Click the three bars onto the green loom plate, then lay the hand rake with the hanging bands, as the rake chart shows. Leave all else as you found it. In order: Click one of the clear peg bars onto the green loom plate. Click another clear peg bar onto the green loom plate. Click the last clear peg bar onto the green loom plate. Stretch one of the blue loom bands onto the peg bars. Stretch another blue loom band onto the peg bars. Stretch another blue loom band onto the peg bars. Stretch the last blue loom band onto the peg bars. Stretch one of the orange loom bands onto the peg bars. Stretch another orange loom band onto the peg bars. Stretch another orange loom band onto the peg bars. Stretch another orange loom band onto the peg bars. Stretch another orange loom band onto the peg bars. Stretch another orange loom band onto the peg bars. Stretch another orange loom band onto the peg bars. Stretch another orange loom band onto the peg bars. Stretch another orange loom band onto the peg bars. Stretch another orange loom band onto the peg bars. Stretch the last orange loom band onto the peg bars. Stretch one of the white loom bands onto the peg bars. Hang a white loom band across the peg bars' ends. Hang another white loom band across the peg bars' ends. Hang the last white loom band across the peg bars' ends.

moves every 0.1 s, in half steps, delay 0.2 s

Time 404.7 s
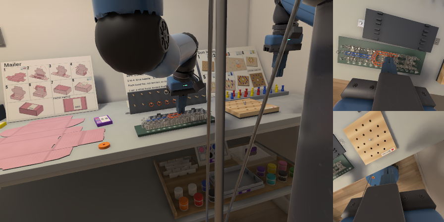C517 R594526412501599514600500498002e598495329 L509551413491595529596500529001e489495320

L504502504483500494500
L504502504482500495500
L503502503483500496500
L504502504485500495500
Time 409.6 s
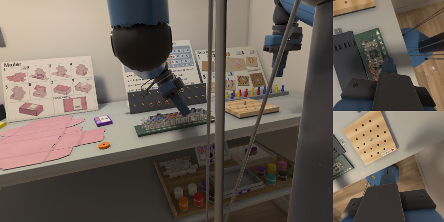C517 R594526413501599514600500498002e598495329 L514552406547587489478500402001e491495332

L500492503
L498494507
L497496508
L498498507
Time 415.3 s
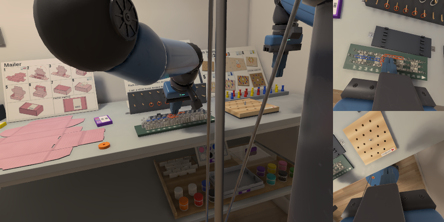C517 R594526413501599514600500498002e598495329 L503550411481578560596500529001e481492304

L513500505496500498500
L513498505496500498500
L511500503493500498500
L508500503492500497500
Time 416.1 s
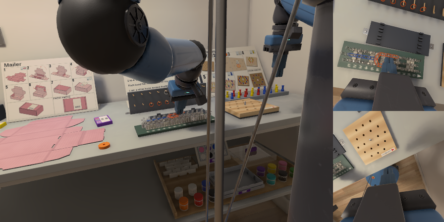C517 R594526413501599514600500498002e598495329 L507551412484584552596500529001e483493309

L501502501483500494500
L503502500483500494500
L503500500485500495500
L503500503485500495500
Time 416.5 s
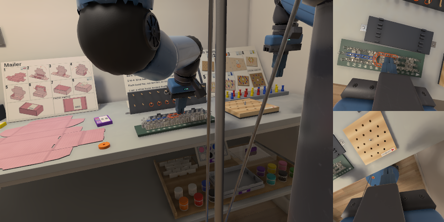C517 R594526413501599514600500498002e598495329 L508551413487589543596500529001e486494314

L504502502483500496500
L504502502483500496500
L503502503485500495500
L503502503485500495500
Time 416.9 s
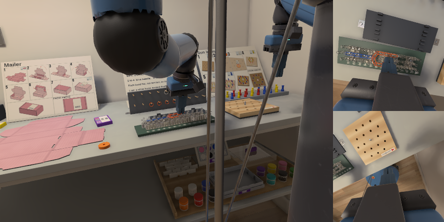C517 R594526413501599514600500498002e598495329 L509551413490595530596500529001e489495320

L504502502483500494500
L504502502483500494500
L504502504485500495500
L504502504485500495500
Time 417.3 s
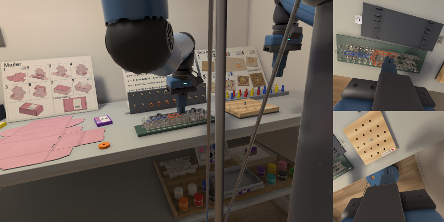C517 R594526412501599514600500498002e598495329 L509552413494598518596500529001e491495326

L503502503485500495500
L503502500485500495500
L503502497487500495500
L503502494493500498500
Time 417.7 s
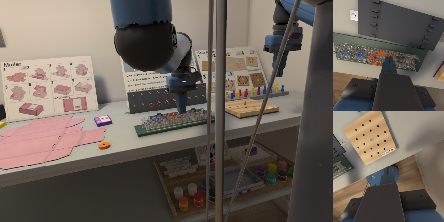C517 R594526412501599514600500498002e598495329 L510552414498600506596500529001e492495332

L503502492
L503500489500506500500
L503500489500514500500
L505500493500524500500
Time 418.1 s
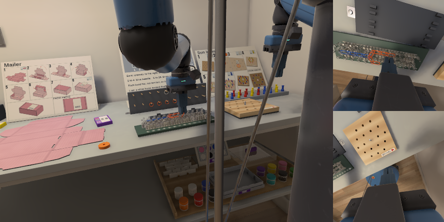C517 R594526413501599514600500498002e598495330 L511553413500600500596500529001e493495335

L506500497500536500500
L506500500500550500500
L507500499500562500500
L509500498500570500500
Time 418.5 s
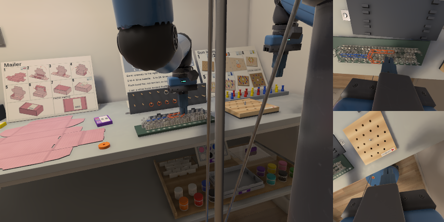C517 R594526413501599514600500498002e598495329 L512553411500600500599500511001e493495334

L509500498500572500500
L507500496500572500500
L506500495500572500500
L506500495500572500500
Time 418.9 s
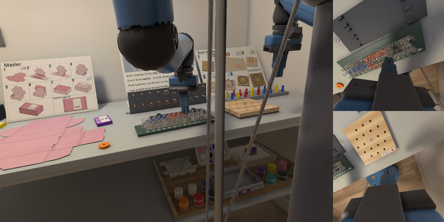C517 R594526413501599514600500498002e598495329 L513553411500600500592500461001e493495334

L505500493500572500500
L503500492500572500500
L503500492500572500500
L503500492500572500500
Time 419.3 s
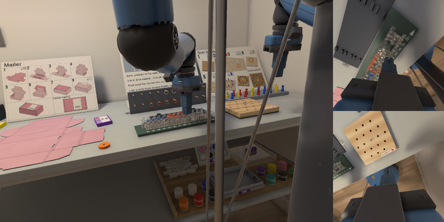C517 R594526413501599514600500498002e598495329 L515553410500600500557500418001e493495333

L502500490500570500500
L500500492500562497500
L499500493499548496500
L499500496498528489500
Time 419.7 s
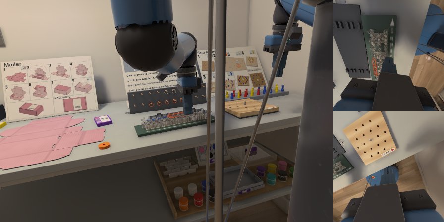C517 R594526413501599514600500498002e598495329 L515553408500600500506500400001e492495331

L499498499498510483500
L500498500497502481500
L500500500495502480500
L499498501495502480500
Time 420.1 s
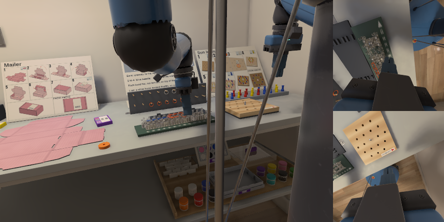C517 R594526413501599514600500498002e598495329 L515552407508600499482500402001e492495330

L499498501497502481500
L499500501497502481500
L499500499495502480500
L499500499495502480500
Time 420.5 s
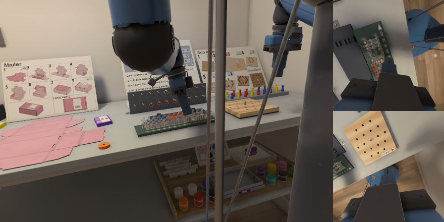C517 R594526413501599514600500498002e598495329 L515552407523597495480500402001e492495331

L499500499497502481500
L499500501498502480500
L499500501497502481500
L497500497498500489500
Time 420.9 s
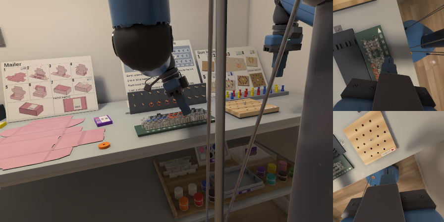C517 R594526413501599514600500498002e598495329 L515552407538592491478500402001e491495332

L497500494499500493500
L498500491
L499500490
hold
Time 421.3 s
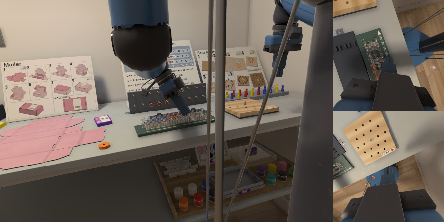C517 R594526413501599514600500498002e598495329 L514552407548587489477501403001e491495333

hold
hold
L500496500
L499492499
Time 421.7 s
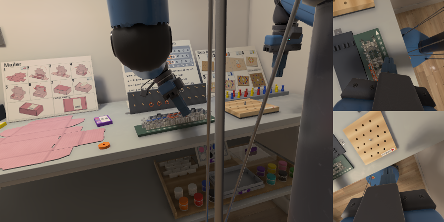C517 R594526413501599514600500498002e598495329 L514552405548587489477500403001e491495332

L499492501
L498494504
L497494506
L498496507
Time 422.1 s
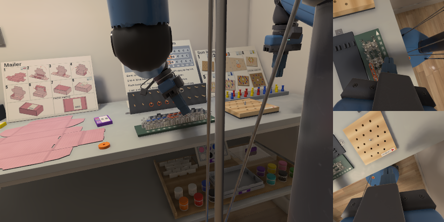C517 R594526413501599514600500498002e598495329 L514551406548587489477500403001e491495332

L498496507
L497496508
L497494506
L500490503
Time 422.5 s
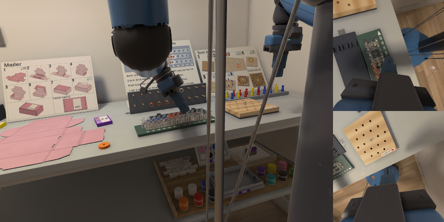C517 R594526413501599514600500498002e598495329 L514550407548587489477500403001e491495333

L500488503
L500488503
L500488503500498500500
L497490503500494503500
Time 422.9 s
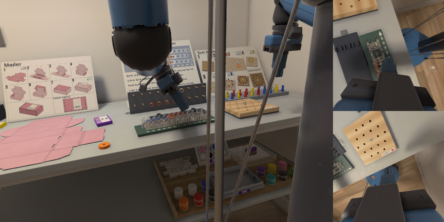C517 R594526413501599514600500498002e598495329 L513548408548587489477500403001e490495334

L497492503498484507500
L497498503497472511500
L499500501497466514500
L497504500497466514500
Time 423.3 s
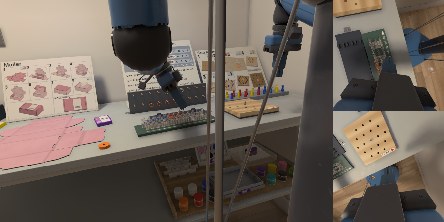C517 R594526413501599514600500498002e598495329 L513546409545589492486499401001e491495334

L497502503498466513500
L496502501500466511500
L496502501500464511500
L494502503501464510500
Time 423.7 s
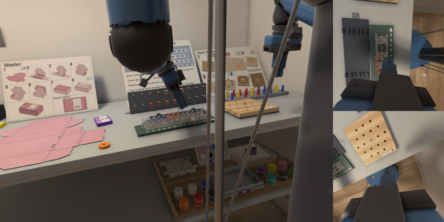C517 R594526413501599514600500498002e598495329 L512546409536593502513497401001e491495329

L496502501502464509500
L496500501501464507500
L493500501503464506500
L493500501505462506500
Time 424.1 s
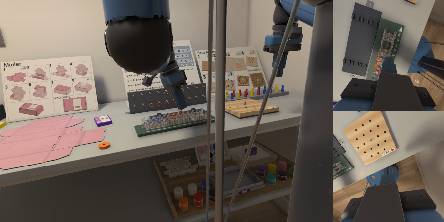C517 R594526413501599514600500498002e598495329 L511547410528595512541500409001e491495324

L493500501505462506500
L493500501504464504500
L493500501506464503500
L493500501508464503500
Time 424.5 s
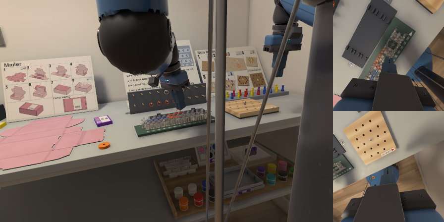C517 R594526413501599514600500498002e598495329 L510547410519596522565504424001e490495319

L493500501510464502500
L493500501508464500500
L492498500510464499500
L493498498510464499500
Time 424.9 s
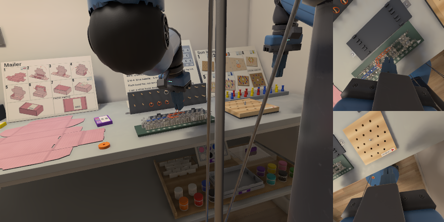C517 R594526413501599514600500498002e598495329 L508547411510594531583510446001e489494314

L493500498511464498500
L492498500514466498500
L490498498513466496500
L492498497513464496500
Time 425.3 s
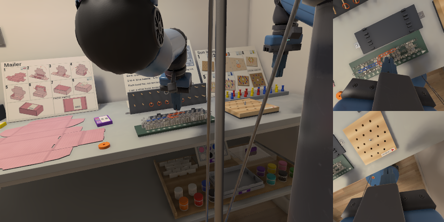C517 R594526413501599514600500498002e598495329 L506547411501591541595512472001e487494310

L492498497514466495500
L492498497516468494500
L493498495516468494500
L493498495516466494500
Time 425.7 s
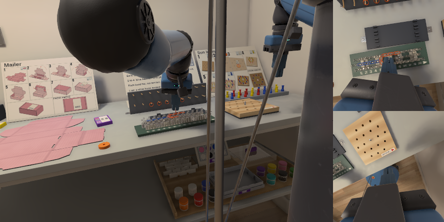C517 R594526413501599514600500498002e598495329 L505547411493587548599510496001e485493306

L492498497517468492500
L492498497517472492500
L494498497512482495500
hold
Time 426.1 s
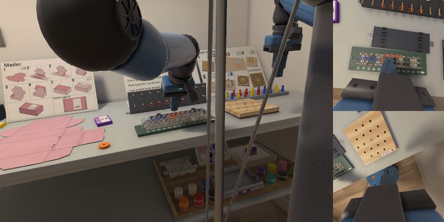C517 R594526413501599514600500498002e598495329 L503546410484580557597503524001e482492303

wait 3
L501506501501500501500
L501512501503500500500
L503518500503500500500
L504522499
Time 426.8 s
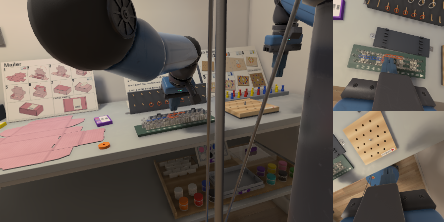C517 R594526413501599514600500498002e598495329 L502546410482579559596500529001e480491302

L506524497
L504506502
L506504503
L508502503497500500500
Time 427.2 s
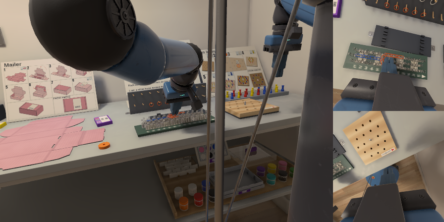C517 R594526413501599514600500498002e598495329 L503550410482578560596500529001e480492303

L511500503496500498500
L513500505496500498500
L513500505496500498500
L513500505493500498500
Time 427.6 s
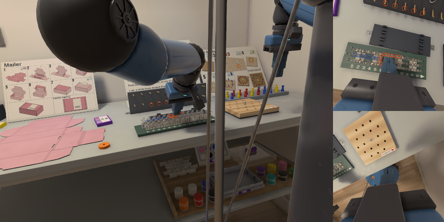C517 R594526413501599514600500498002e598495329 L505550411482579559596500529001e481492305

L508500503489500497500
L506500503487500495500
L504502504485500495500
L504502504483500494500
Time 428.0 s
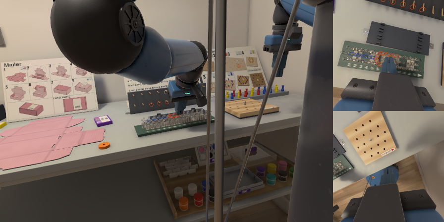C517 R594526413501599514600500498002e598495329 L507551411483582554596500529001e482493308

L503502503485500495500
L501502501485500495500
L503502503485500495500
L503502503485500495500
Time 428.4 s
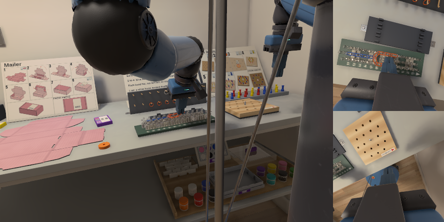C517 R594526413501599514600500498002e598495329 L508551412486589544596500529001e485494313

L503502503485500495500
L504502502485500495500
L504502502485500495500
L504502502485500495500
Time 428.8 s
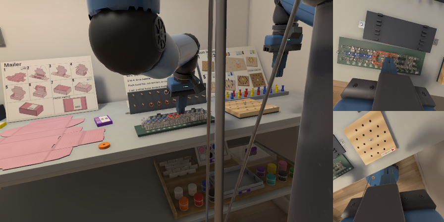C517 R594526413501599514600500498002e598495329 L509551413490594533596500529001e488495318

L503502503485500495500
L503502503485500495500
L503502503485500495500
L504502502485500495500
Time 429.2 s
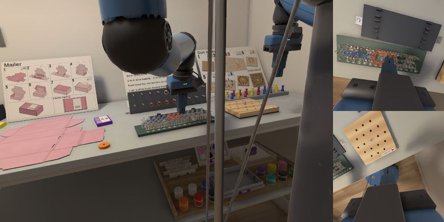C517 R594526413501599514600500498002e598495329 L509552413493597521596500529001e490495324

L506502503485500495500
L504502502485500495500
L504502502485498495500
L503502500487498495500
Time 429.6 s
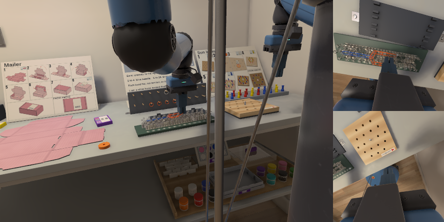C517 R594526413501599514600500498002e598495329 L510552413497600509596500529001e492495330

L504502496494500497500
L506502492499502499500
L505502490500504500500
L505502490500510500500
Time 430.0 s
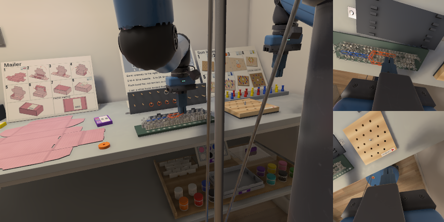C517 R594526413501599514600500498002e598495329 L510553413500600501596500529001e493495335

L505502493500522500500
L506502495500534500500
L507502496500550500500
L507502496499564499500
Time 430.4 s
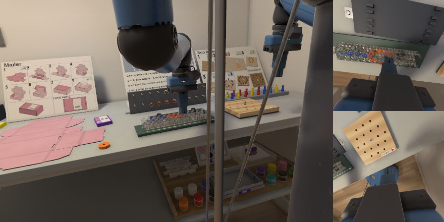C517 R594526413501599514600500498002e598495329 L511553412500600501598500520001e493495334

L510502496499570499500
L510502496500572500500
L509500498500574500500
L509500498500574500500
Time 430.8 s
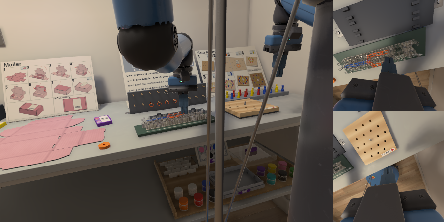C517 R594526413501599514600500498002e598495329 L513553411500600500598500483001e493495334

L509500495500574500500
L507500493501572499500
L506500492501572499500
L505500490500572500500
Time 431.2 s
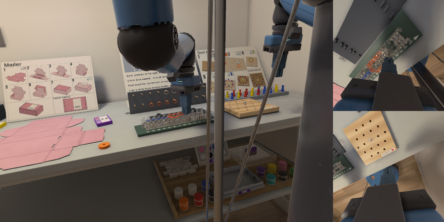C517 R594526413501599514600500498002e598495329 L514553410500600500569500428001e493495333

L503500489500572500500
L502500490499572499500
L500500492499564499500
L502500493499550496500
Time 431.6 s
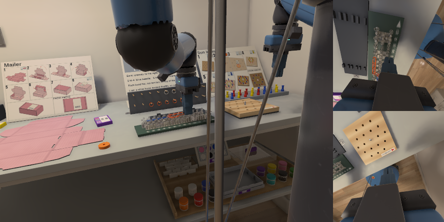C517 R594526413501599514600500498002e598495329 L515553409500600501521501402001e493495331

L502500496499530490500
L500500497498510483500
L499500499495502480500
L499500499495502480500
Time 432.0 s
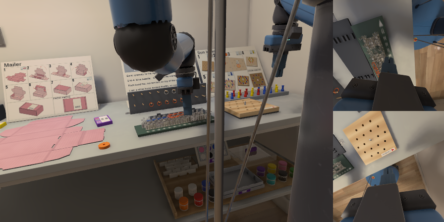C517 R594526413501599514600500498002e598495329 L515553407504600499482500402001e492495330

L500500500495502480500
L500500500495502480500
L500500500497502481500
L499500499497502481500
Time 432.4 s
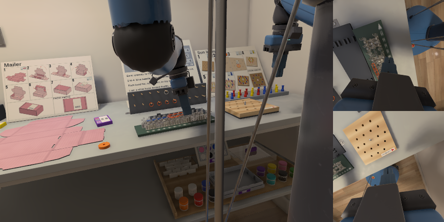C517 R594526413501599514600500498002e598495329 L515552407520598496480500402001e492495331

L499500499495500480500
L500500500495500480500
L500500500497502481500
L499500499498502483500
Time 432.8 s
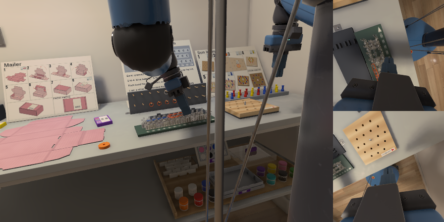C517 R594526413501599514600500498002e598495329 L515552407533594493479500402001e491495332

L497500497498502489500
L500500494499500493500
L500500492499500496500
L498500491
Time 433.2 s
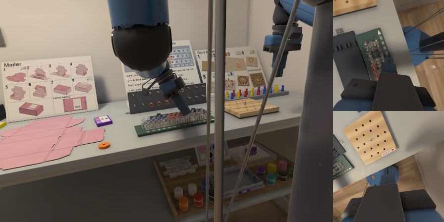C517 R594526413501599514600500498002e598495329 L514552407546588490478500403001e491495333

L499500493
hold
hold
hold
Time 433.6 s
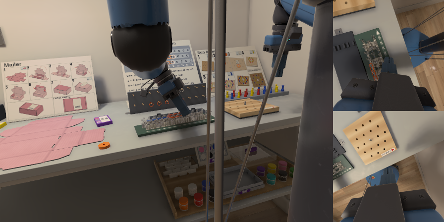C517 R594526413501599514600500498002e598495329 L514552406548587489478500403001e491495332

L500500500500500500506
hold
L501498501
L503498506
L502498509
L502498509
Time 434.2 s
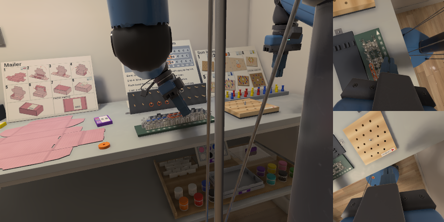C517 R594526413501599514600500498002e598495329 L514552406548587489478500403004e491495332

L503498506
L503494503
L503494500501506504500
L504496499505518512500
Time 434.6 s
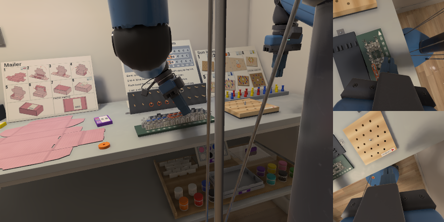C517 R594526413501599514600500498002e598495329 L515552407548587489478500403004e491495334

L503500497508530517500
L502500496509540522500
L502498496508538520500
L500496497504526513500
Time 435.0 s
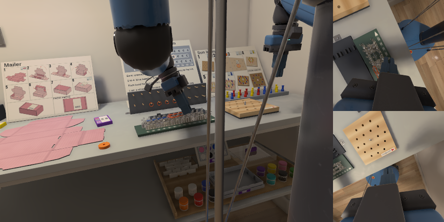C517 R594526413501599514600500498002e598495329 L515551407537592486461501408004e491495335

L497494500503502503500
L494496503506472492500
L491498502505452482500
L490498504503442473500
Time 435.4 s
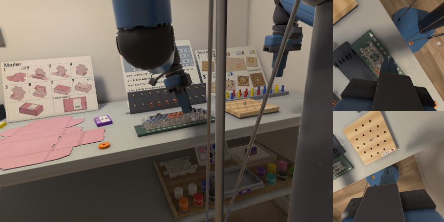C517 R594526413501599514600500498002e598495329 L515550407529595487452502412004e492495336

L488498505501438469500
L488498508499438466500
L488496508494444464500
L488498505491452467500
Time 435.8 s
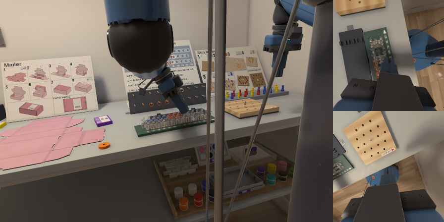C517 R594526413501599514600500498002e598495329 L513550408547588503490509401004e491495326

L490502504494466476500
L496508501496484487500
L499512499499494496500
L500512500
